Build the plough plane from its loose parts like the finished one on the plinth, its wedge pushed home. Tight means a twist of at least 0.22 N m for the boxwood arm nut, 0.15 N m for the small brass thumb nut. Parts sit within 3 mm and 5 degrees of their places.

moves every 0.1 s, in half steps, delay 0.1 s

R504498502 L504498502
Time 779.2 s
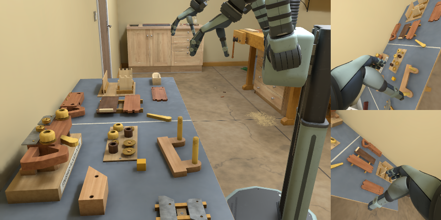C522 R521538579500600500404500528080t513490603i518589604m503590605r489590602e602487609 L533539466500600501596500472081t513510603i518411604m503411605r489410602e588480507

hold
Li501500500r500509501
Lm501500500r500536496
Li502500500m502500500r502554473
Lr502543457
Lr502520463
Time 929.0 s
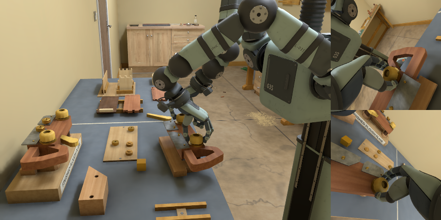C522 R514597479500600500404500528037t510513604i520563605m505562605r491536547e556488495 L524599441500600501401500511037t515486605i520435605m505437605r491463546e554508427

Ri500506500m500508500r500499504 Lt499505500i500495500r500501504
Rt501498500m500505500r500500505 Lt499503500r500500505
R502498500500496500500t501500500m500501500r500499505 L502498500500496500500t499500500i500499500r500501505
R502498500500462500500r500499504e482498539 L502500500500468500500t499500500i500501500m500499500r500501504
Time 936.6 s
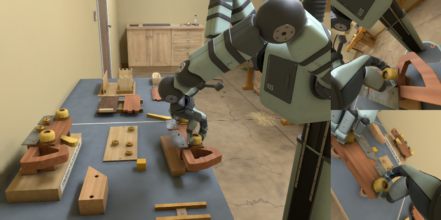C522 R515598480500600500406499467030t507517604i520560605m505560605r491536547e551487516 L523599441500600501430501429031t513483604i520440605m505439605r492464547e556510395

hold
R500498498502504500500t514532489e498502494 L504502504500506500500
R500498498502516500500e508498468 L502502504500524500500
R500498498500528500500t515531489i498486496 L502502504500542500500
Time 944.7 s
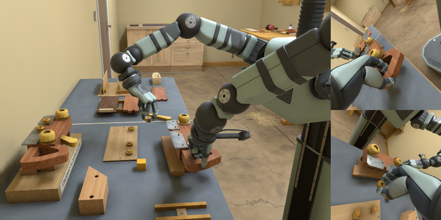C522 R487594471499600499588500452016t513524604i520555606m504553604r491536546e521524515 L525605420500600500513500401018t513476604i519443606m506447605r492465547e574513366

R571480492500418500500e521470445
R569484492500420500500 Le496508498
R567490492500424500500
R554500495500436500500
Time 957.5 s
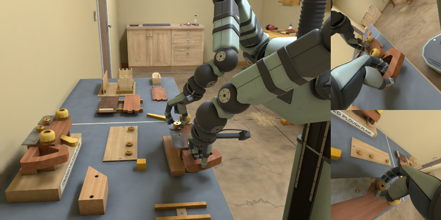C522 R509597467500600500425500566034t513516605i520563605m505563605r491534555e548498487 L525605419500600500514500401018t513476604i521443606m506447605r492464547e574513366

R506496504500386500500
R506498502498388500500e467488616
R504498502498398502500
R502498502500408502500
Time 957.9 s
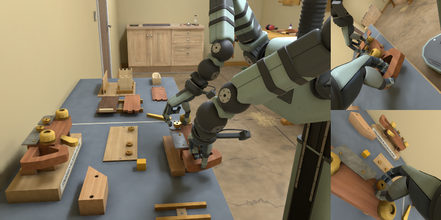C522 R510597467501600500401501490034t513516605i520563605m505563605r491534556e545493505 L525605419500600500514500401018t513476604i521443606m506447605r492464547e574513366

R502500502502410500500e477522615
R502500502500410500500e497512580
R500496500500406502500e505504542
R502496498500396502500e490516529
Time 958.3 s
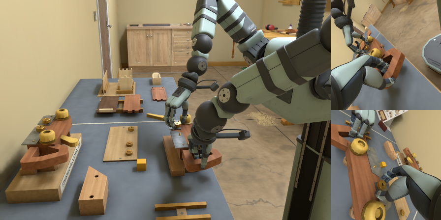C522 R510598467501600500423501436034t513516605i520563605m505563605r491534556e541496529 L524605419500600499514500401018t513476604i521443606m506447605r492464547e574513366

R502498498500386500500
R502500500498380500500
R502500500498378500500
R504500500500378500500
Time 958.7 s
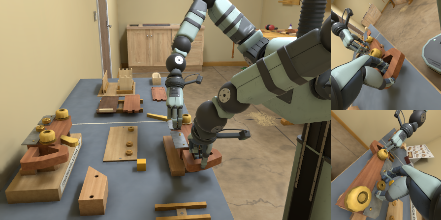C522 R510597467500600500502500400034t513516605i520563605m505563605r491534556e537500533 L525605420500600499514499401018t513476604i521443606m506447605r492464547e574513366

R504500500502380500500
R506500500502380500500
R506500500500380500500
R506500500500380500500
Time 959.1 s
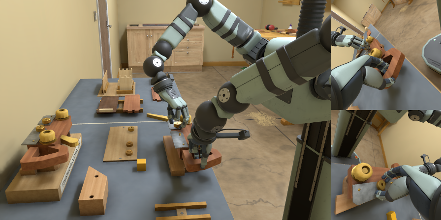C522 R509598467499600500573500431034t513516605i520563605m505563605r491534556e530506517 L524605420500600499513500401018t513476604i521443606m506447605r492464547e574513366

R504500502502382500500t500502500i500498500m500499500
R504500502502396500500t500505500i500495500m500495500
R504498500500414500500t500505500i500495500m500492500
R504498502500448500500t500505500i500495500m500495500
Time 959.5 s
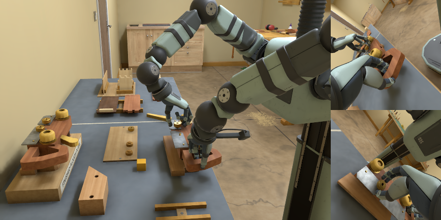C522 R510598466500600500598500521030t513518605i520561605m505561605r491534556e533510494 L524605419500600500513500401018t513476604i521443606m506447605r492464547e574513366

Rt500505500i500495500m500495500
R502500504500498500500t500504500i500495500m500496500
Rt500502499i500499499m500499499
R502500502500506500500t501508498i499496499m500498499r500500498
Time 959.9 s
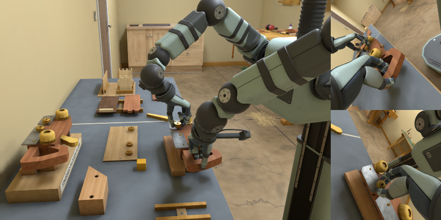C522 R510598466500600500590500543020t513522605i520556606m505554605r491534556e536510487 L525605419500600500514500401018t513476604i521443606m506447605r492464547e574513366

R502500502500546500500t501513496i499494498m500495498
R502498504500592500500t501515496i499493498m500494498r500500497
R502498504498614500500t502515496i498491498m500493498 Lt501478492i498511497
R502498504498618500500r500500498
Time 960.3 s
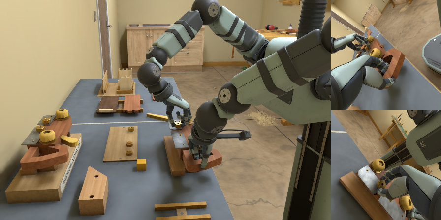C522 R510598466500600500599500511017t512524604i520555605m505554605r491534553e532510497 L525605419500600500513500401018t513476604i521443606m506447605r492464547e574513366

R504496502500620500500t503515495i498491497m500493497r500500498e495482614
R504496502500620500500m500493497r500500498
R502496502498618502500t503516495i499491497r500500498
R500496500498618502500r500501498
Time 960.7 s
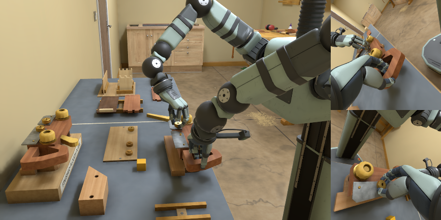C522 R510598467500600501578500437017t512524604i520555605m505553605r491534551e531505521 L525605419500600499513499401018t513476604i520444606m506447605r492464547e574513366

R502496500500620500500
R502496500500620500500
R500496500500618500500r500501498
R500496498500614502500e526470470 Lt501479492i499510497m499510496
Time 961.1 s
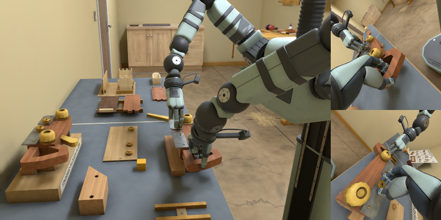C522 R510598467500600501489501401017t512524604i520554605m505553605r491535549e538499533 L525605420500600499513499401018t513476604i520444606m506447605r492464547e574513366

R500496498500606502500e510482461 Lt501481493i499509497m499509496
R500496498498596502500e497494450 Lt501478492i499510497m499510496
R498498498498590502500e505488414 Lt501477492
R498496498500588502500
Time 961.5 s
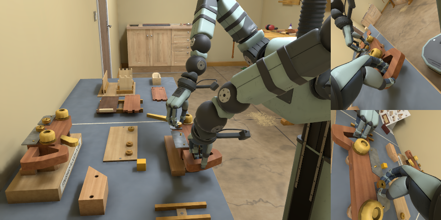C522 R510598467501600500422501438017t512524604i520554605m505553605r491535547e541495526 L525605420500600499513499401018t513476604i520444605m505447605r492464547e574513366

R500496498502588500500e524492379
R500498498500596500500e517510391
R500498500500608500500
R500498502500610502500t502509498i499495499m500496499
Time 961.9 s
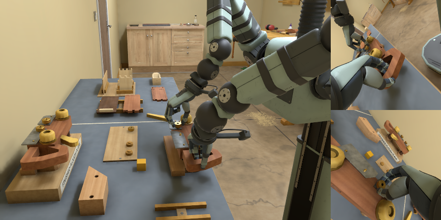C522 R510598467501600500401501490017t512524604i520554605m505553605r491535547e545493503 L525605419500600500513500401018t513476604i521444605m505447605r492464547e574513366

R500498500500600502500t500501500i500499500m500499500
R502498502500574500500t500499500i500501500m500501500
R502498502500536500500
R502498502500510500500t501500500i500501500m500501500
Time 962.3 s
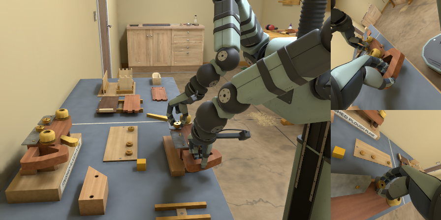C522 R510597467500600500424500564020t511522605i521555605m505554605r491535547e548498487 L525605419500600500513500401018t513476604i521443605m505447605r492464547e574513366

Rt501500500i500501500m500501500
Rt501496500i500504500m500504500
R502500502t501493500i500507500m500507500r500499504
Rt501495500m500507500
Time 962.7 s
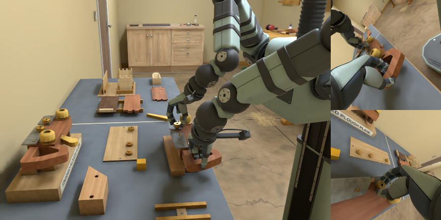C522 R510597467500600500427500568023t512521605i521557605m505556605r491535547e548499486 L525605419500600499513499401018t513476604i521443605m505447605r492464547e574513366

Ri499503500r500499505
Rr500499505
hold
hold
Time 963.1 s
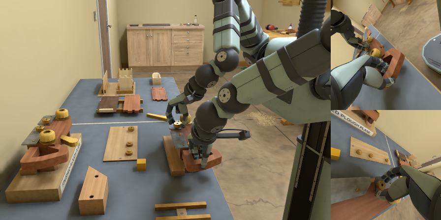C522 R510597467500600500426500568034t512516605i520563605m505563605r491534553e548499486 L525605419500600500513500401018t513476604i521443605m505447605r492464547e574513366

R502500504500450500500e494486530
R502500504500400500500
R504498504500384500500
R504498502500388500500
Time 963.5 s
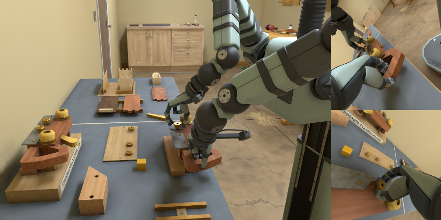C522 R509598467500600500407500537034t513516605i520563605m505563605r491533555e547495493 L525605419500600500513500401018t513476604i521443605m505447606r492464547e574513366

R502498500500396500500
R500498502500404500500e455520641
R502498502500410500500e468526630
R502500504500410500500e492514594
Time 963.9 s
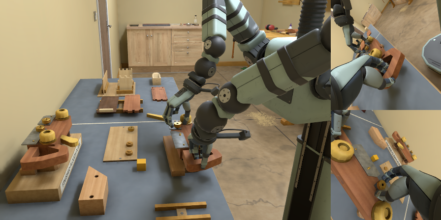C522 R510598467500600500405500469034t513516605i520563605m505563605r491533555e541495518 L525605419500600500513500401018t513476604i521443605m505447606r492464547e574513366

R502498502500408502500e507502551
R502496498498400502500e498510534
R502496496500388500500
R502498500500380500500 Li498512497m500511495
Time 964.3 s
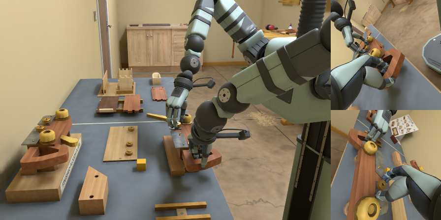C522 R510598467500600501445501416034t513516605i520563605m505563605r491533555e540497532 L525605420500600499513499401018t513476604i521443605m505447606r492464547e574513366

R502500502500378500500
R502500500500380500500
R504500498500380500500
R506500498500380500500
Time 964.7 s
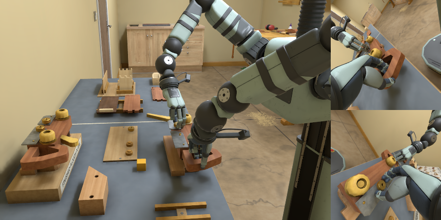C522 R510598467500600500540500408034t513516605i520563605m505563605r491533555e533503529 L525605420500600499513499401018t513476604i520444606m506447605r492464547e574513366

R506500500500380500500
R506500502502380500500
R506500500502380500500t500501500 Lt501479493i499511497m499510496
R504500500502390498500t500504500i500496500m500496500
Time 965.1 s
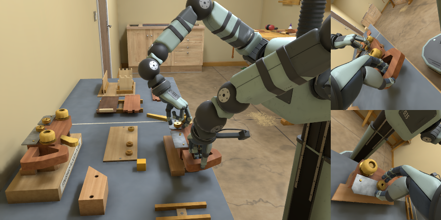C522 R510598467499600500597501474034t513516605i520563605m505563605r491533555e530508508 L524605420500600499513499401018t513476604i520444606m506447605r492464547e574513366

R504500500500406498500t500505500i500493500m500493500
R504498502500438500500t500505500i500495500m500495500
R502498504500474502500t500505500i500495500m500495500
R502500504500494500500t500504500i500496500m500495500
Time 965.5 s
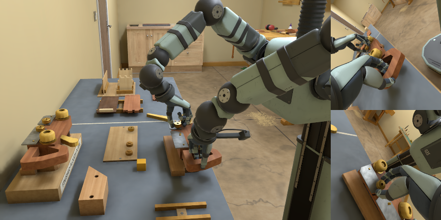C522 R510598466500600500591500541024t513520605i520557605m505557605r491533555e536510488 L525605419500600500513500401018t513476604i520444606m505447605r492464547e574513366

Rt500500499i500498500m500498500
Rt501506499i500498499m500499499
R502500502500532502500t501512497i499495498m500497498r500500498
R502498502500580502500t502515496i499493498m500495497 Lt500480493i499510497m500509496
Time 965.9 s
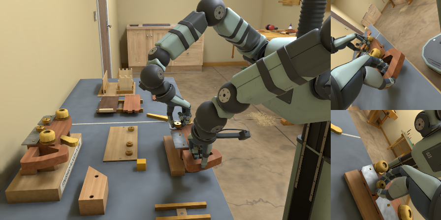C522 R510598466500600500590500543020t513522604i520555605m505554605r491533555e536510487 L525605419500600499513499401018t513476604i520444606m505447605r492464547e574513366

R502498504498610500500m500495498r500500497
R500498506498620500500t502511498m500496499
R502496504500620500500t502511497m500495499r500500498e488486620
R502496502500620500500t503513497i499491498m500494498r500500498 Lt501478492m499510496
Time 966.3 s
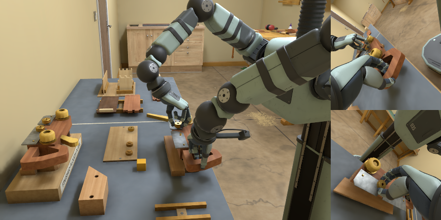C522 R510598466500600500596500473018t512524604i520555605m505554604r491533552e530508507 L524605419500600499513499401018t513477604i520444605m506447605r492464547e574513366

R502496502498620500500t503515495m500493497r500500498
R502496502498620500500i498491497r500500498
R502496502500618500500t504516495i498491497r500501498
R502496500500618502500r500501498
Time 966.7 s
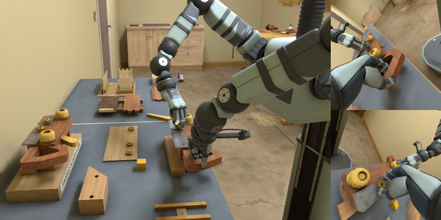C522 R510598467500600500539500408017t511524604i520555605m505553605r491533550e533504529 L525605420500600499513499401018t513476604i520444606m505447605r492464547e574513366

R502496500500618502500
R502496500500616500500
R500498498500610500500r500501499e514476461
R500498498500598502500e499492452
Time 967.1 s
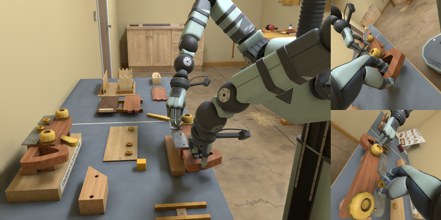C522 R510598467501600501454501411017t512524604i520555605m505553604r491534548e540497532 L525605420500600499513499401018t513476604i520444605m505447605r492464547e574513366

R500496498500590502500e503488422
R500496498500588502500e517482387
R500498498500590502500
R500498498500594502500
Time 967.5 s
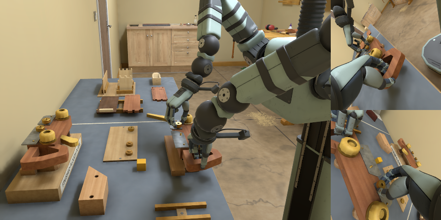C522 R510598467501600500411501454017t512524604i520555605m505553604r491535547e542494517 L525605420500600499513499401018t513476604i520444605m505447605r492464547e574513366

R498498498500604500500
R498498498500612500500t503511497i499494498m500496498r500501500
R500498500502604500500t501503500i500498500m500499500r500501500
R502498500502584500500t500499500i500501500m500501500r500499500
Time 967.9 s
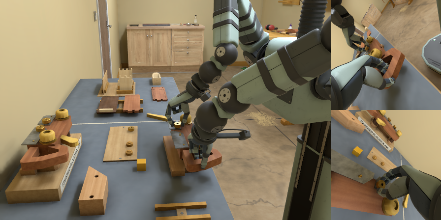C522 R510598467500600499406500534017t512524604i520555605m505553604r491536547e549494492 L525605419500600500513500401018t513476604i520443606m505447605r492464547e574513366

R502498502500548500500r500499500 Lt501478492i498512497
Rt501500500i500501500m500501500
Rt501500500i500502500m500501500
Rt501498500i500504500m500504500
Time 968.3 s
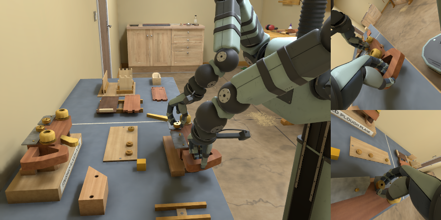C522 R510598467500600500427500568021t511521605i520556605m505554605r491535547e549498485 L525605419500600500513500401018t513476604i520444606m505447605r492464547e574513366

Rt501494499i500506500m500507500r500499503
Rt501494500i500505500m500507501r500499504
Rt501496500r500498505 Lt500479493i499511497
Rt500499500r500499505
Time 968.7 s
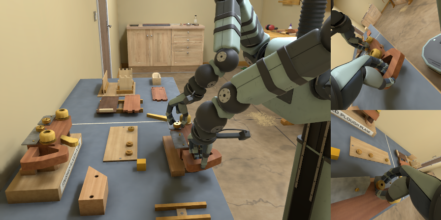C522 R510598467500600500426500568031t512517604i520561605m506560605r491534549e549498485 L525605419500600500513500401018t513476604i520444606m505447605r492464547e574513366

Ri500501500m500501500r500500504
hold
R502498502500488500500 Lt500480493i499510497m500509496
R502498500500446500500r500500501e498484530
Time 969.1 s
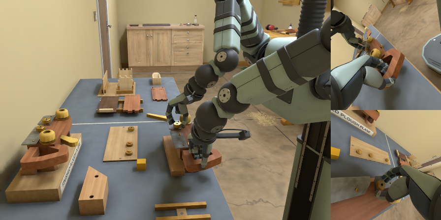C522 R510598467500600500426500568034t512516604i520563605m506563605r491534555e549498485 L525605419500600500513500401018t513476604i520444606m505447605r492464547e574513366

R502498502500404500500
R504498502500386500500 Lt500479493m499510496
R504498502498388500500 Lt500478492i499511497
R502498502498398500500
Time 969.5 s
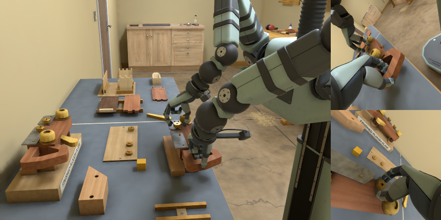C522 R510598467500600501401500514034t512516604i520563605m506563605r491534555e548493496 L525605419500600499513500401018t513476604i520444606m506447605r492464547e574513366

R500498502500406502500
R500498502500408502500
R502500502500408500500e482520597
R502500502500408500500e499508552
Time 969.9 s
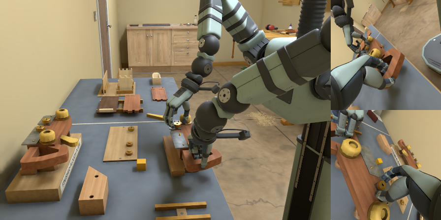C522 R510598467500600500416500445034t512516604i520563605m506563605r491534555e541495524 L525605419500600500513500401018t512476604i520444606m505447605r492464547e574513366

R502496498500400502500
R502496496500388502500
R502498500500380500500
R502500502500378500500
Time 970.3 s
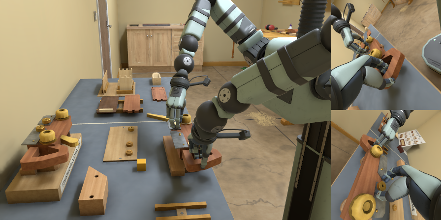C522 R510598466500600500476500403034t512516604i520563605m506563605r491534555e538499534 L525605420500600499513500401018t512476604i520444606m505447606r492464547e574513366

R504500500500378500500
R504500498500380500500
R504500500500380500500
R506500500500380500500
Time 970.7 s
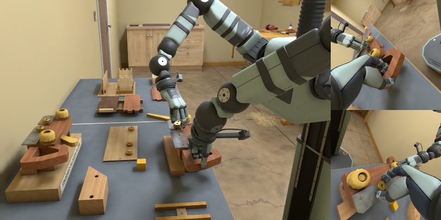C522 R510598466500600500561500421034t512516604i520563605m506563605r491534555e531505524 L524605420500600499513499401018t512476604i520444606m505447606r492464547e574513366

R506500500502380500500
R506500500502382500500i500499500m500499500
R504500500502392500500t500504500i500496500m500495500
R504500502500408500500t500507500i500495500
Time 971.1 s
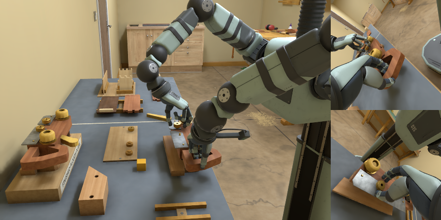C522 R510598466500600500600500498034t512516604i520563605m506563605r491534555e531509501 L524605420500600499513500401018t512476604i520444606m505447606r492464547e574513366

R504498502500440500500t500510500i500495500m500495500
R502498502500476500500t500504500i500495500m500494500
R502500504t500498500i500495500m500495500
Rt500502499i500499499m500499499
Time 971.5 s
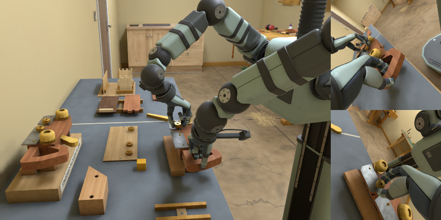C522 R510598466500600500590500543021t513523605i520557605m506556606r491534555e537510487 L525605419500600500513500401018t512476604i520444606m505447606r492464547e574513366

R502500504500502500500t501510498i499497499m500498498r500500498
R502500502500536500500t502516496i499494498m499495497
R502498502500584500500t502516496i499492498r500500497
R500498506498612500500i499490497m500494498
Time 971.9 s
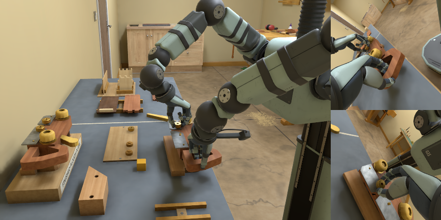C522 R510598466500600500594500534017t512524604i520556605m505553604r491534554e535510490 L525605419500600500513500401018t512476604i520444606m505447606r492464547e574513366

R500498506498620500500r500500498
R502496504500620500500r500500498
R502496502500620500500t504514495r500500498e503484610 Lt501479493
R502496500500620500500r500500498
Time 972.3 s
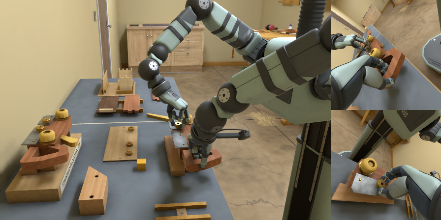C522 R510598466500600500587500451016t511525604i521555605m505552604r492534551e530507514 L524605420500600499513499401018t512476604i520444606m505447606r492464547e574513366

R502496502500620502500
R502496500500618502500r500501498
R502496500498618500500 Lt501480493i500509497m500509496
R502496498498618500500
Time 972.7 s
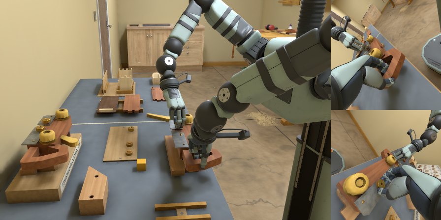C522 R510598467500600501516501401016t511524604i521555605m505552604r491534549e535502532 L525605420500600499513499401018t512477605i520444606m505447606r492464547e574513366

R502496498500616500500e526468474
R502496498500608502500t505516496r500501499e513478459
R502496496500598502500e501490446 Lt501477492i499510497m499509496
R500496496500590502500 Lt501476491m499510496
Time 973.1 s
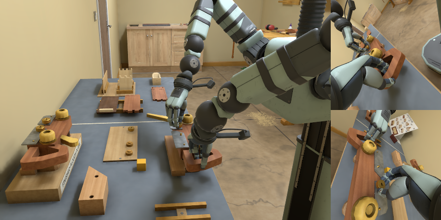C522 R510598467501600500436501423016t511524604i521554605m505551604r491535548e540496531 L525605420500600499513499401018t512477605i521444605m506448605r492464547e574513366

R500496496500588502500e519480383 Lt501477492
R500498496500588502500 Li498510497
R500498496500592500500
R500498498500606500500
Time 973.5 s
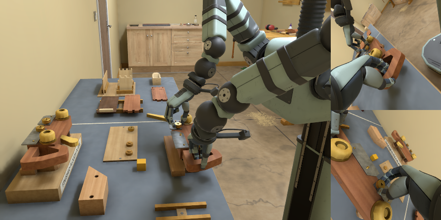C522 R510598467500600500402500478016t511524604i521554605m505552604r491536547e544493509 L525605419500600499513499401018t513477605i521444605m505448605r492464547e574513366

R500498498500612500500t504511497i498494499m500497499
R502498498500602502500t501502500i500498500m500499500
R502498500500580500500t500499500i500500499m500500499
R502498502502544500500t500499500m500501500
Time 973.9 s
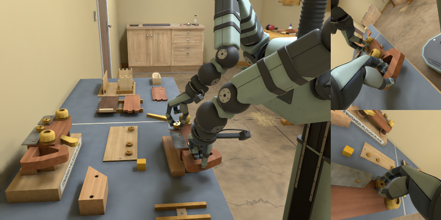C522 R509598467500600499415500552017t511524604i521555605m506552604r491536547e549496489 L525605419500600499513500401018t513477605i520444605m505448605r492464547e574513366

Rt501499500i500501500
R504500502500502500500i500501500m500501500
Rt501497500i500504501m500504500
Rt501492499i500507500m500508500r500499503
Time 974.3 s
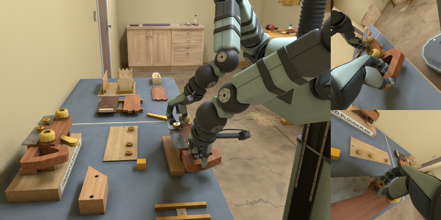C522 R509598467499600500426500568020t511522605i521556605m506554604r491536547e549498485 L525605419500600499513499401018t513477605i520444605m505448605r492464547e574513366

Rt501494500i499507500r500499504
Ri499503500m500505501r500499505
R502498502r500499505
Lt500476491m500509496
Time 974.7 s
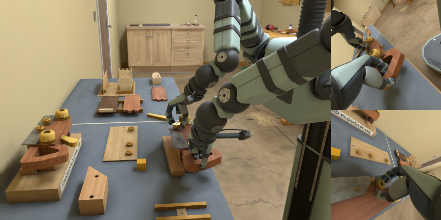C522 R510598467500600500426500568034t512515604i520563605m506561605r492534551e549498485 L525605419500600499513499401018t513477605i520444605m505448605r492464547e574513366

Rm500501500
R502500502500486500500r500500501
R500500502500440500500e494484534 Lt500477492
R500498502500400500500
